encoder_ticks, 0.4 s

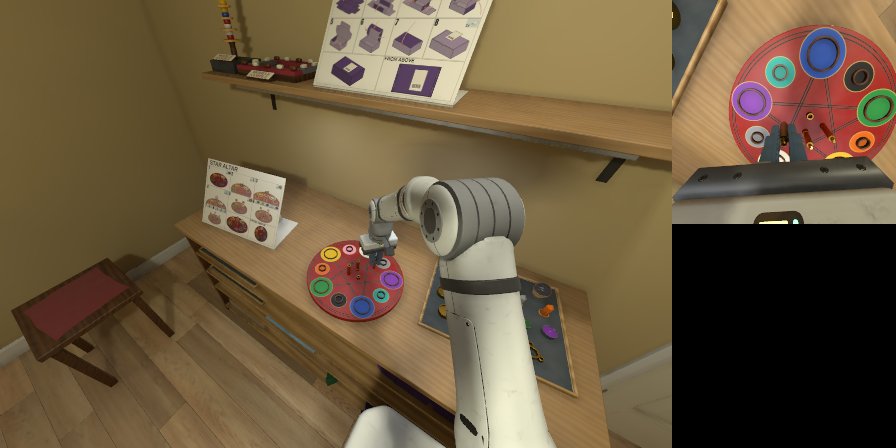R joints -40 41 90 0 48 -8, 518 381 107, 1 0 -100, -75 67 -1, 11. Torso joints 483. Base. Camera -6 197 743, 63 42 -65, 55 -83 0
1595,2519,3076,2043,2594,1956,11,483,0,0,2048

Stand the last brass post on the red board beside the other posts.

1540,2549,3074,2050,2565,1983,0,483,0,0,2048
